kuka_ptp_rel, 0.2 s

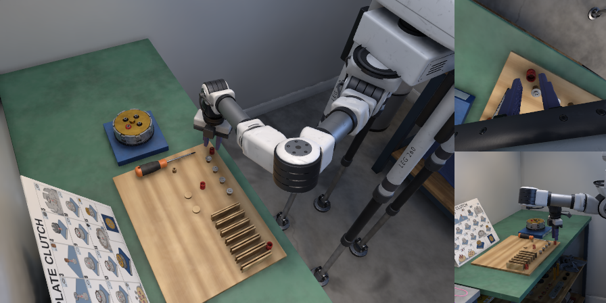R joints -27 98 103 125 91 75 41, 568 -217 59, 0 -1 -100, -67 74 -1, 28. Torso joints 674. Base. Camera 932 410 933, -35 -52 -78, -87 49 7

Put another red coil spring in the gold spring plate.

PTP_REL {A1 -0.13, A2 0.04, A3 0.03, A4 0.24, A5 0.06, A6 -0.05, A7 -0.11}
